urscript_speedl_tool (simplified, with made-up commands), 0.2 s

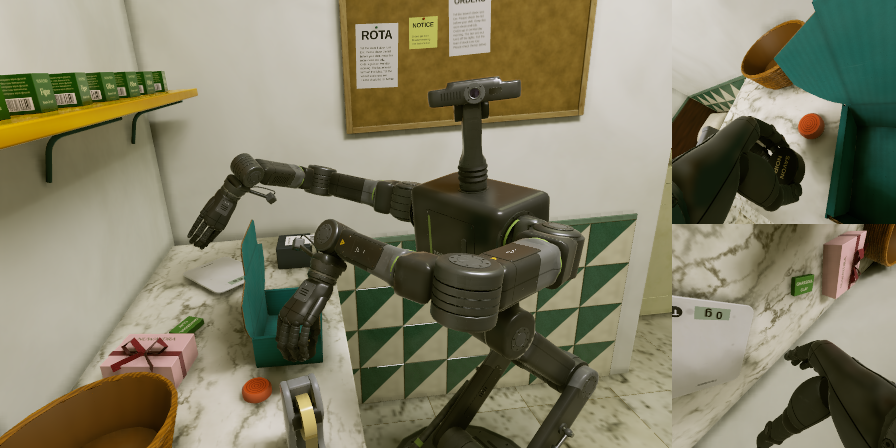R -397 417 1191, -65 52 55, -24 55 -80, 96, tips 15 -12 123, 21 106 124, 4 106 125, -13 107 122, -28 104 102. L -104 518 740, 0 100 0, 71 0 71, 45, tips 15 -16 124, 21 -75 126, 4 -76 126, -12 -69 122, -28 -72 109. Base. Camera 608, -2 34 94, 100 7 0

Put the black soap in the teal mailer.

right: speedl(in_tool([0.000, 0.000, 0.000, 0.00, 0.00, 0.00]), a=5)
right: rq_move(0)
right: set_thumb([0.000, 0.000, 0.000])
right: set_index([0.000, 0.000, 0.000])
right: set_middle([0.000, 0.000, 0.000])
right: set_ring([0.000, 0.000, 0.000])
right: set_little([0.000, 0.000, 0.000])
left: speedl(in_tool([0.131, 0.090, -0.108, 0.01, 0.02, 0.41]), a=5)
left: rq_move(174)
left: set_thumb([0.000, 0.000, 0.000])
left: set_index([0.000, 0.000, 0.000])
left: set_middle([0.000, 0.000, 0.000])
left: set_ring([0.000, 0.000, 0.000])
left: set_little([0.000, 0.000, 0.000])
set_base([0.000, 0.000, 0.00])
